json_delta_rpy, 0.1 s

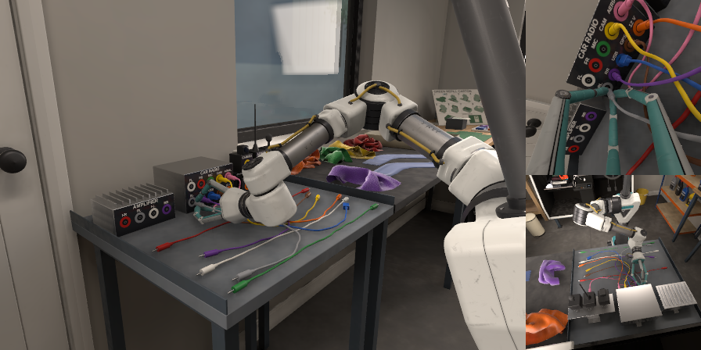R 817 -45 24, 96 -8 -27, -27 3 -96, 5, tips 0 -18 199, 4 3 199, -4 2 199. Base. Camera 87 522 357, 64 -72 -26, -75 -66 0

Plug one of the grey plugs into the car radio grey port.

{"arm": {"position": {"x": 1.9, "y": 0.5, "z": 0.0}, "grip": 0.05}}
